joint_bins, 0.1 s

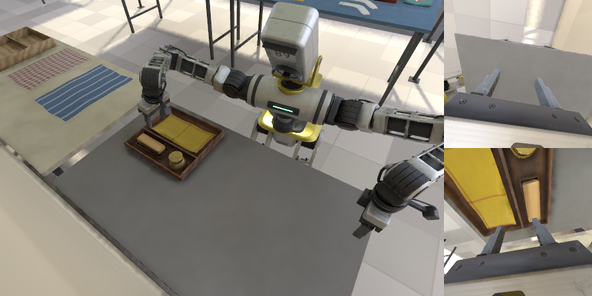R joints 164 77 -140 113 -81 115 -53, 322 -431 145, -4 -25 -97, 99 -15 0, 60. L joints 141 62 -125 103 -66 96 113, 400 330 132, 0 0 -100, 98 -21 0, 73. Torso joints 235. Base. Camera 800 138 771, -56 -33 -76, -46 89 -4

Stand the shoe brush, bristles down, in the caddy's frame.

done
